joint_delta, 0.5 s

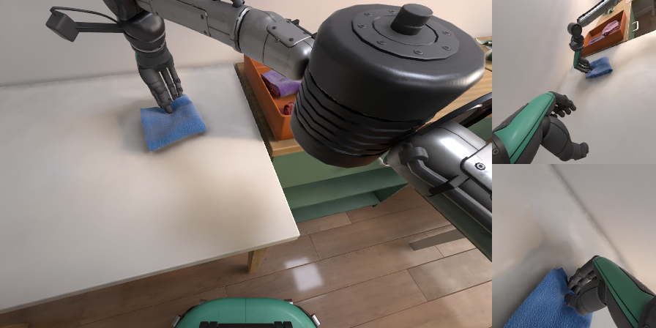R joints 119 -20 -89 35 86 -74 24, 622 199 820, -21 -14 -97, 82 51 -25, 7, tips 15 29 125, 22 51 126, 3 50 126, -13 47 121, -28 50 110. L joints -19 68 80 108 110 -91 -29, 414 470 931, 12 -9 -99, -82 55 -15, 66, tips 15 -6 124, 21 -88 125, 4 -88 125, -12 -88 121, -27 -88 110. Torso joints 81. Base. Head 0 32. Camera 245 0 1086, 59 0 -80, 0 -100 0

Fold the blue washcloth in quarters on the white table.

R498501499502499501501493t505540483i497481491m501490494r500500500l500501500 L500501500499500500500499t500500500i500500500m500500500l499499500 B500500500
